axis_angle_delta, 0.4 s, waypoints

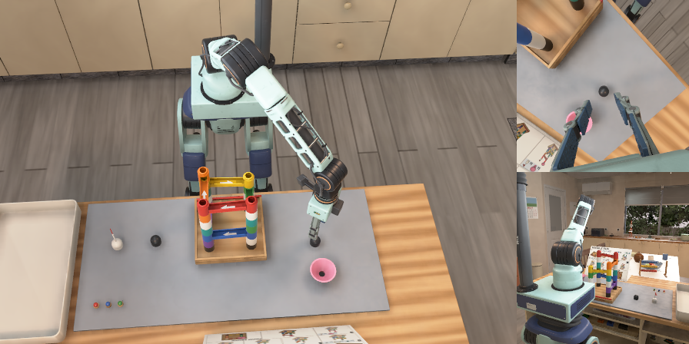R 502 263 127, 0 0 -100, -85 53 0, 53. Base. Camera 1231 16 1541, -55 5 -83, 7 100 1

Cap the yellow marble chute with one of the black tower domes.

position: 0.0 0.3 -9.2; rotation: 0.12 -0.01 -0.99 4.4
base: 0.0 0.0 0.0
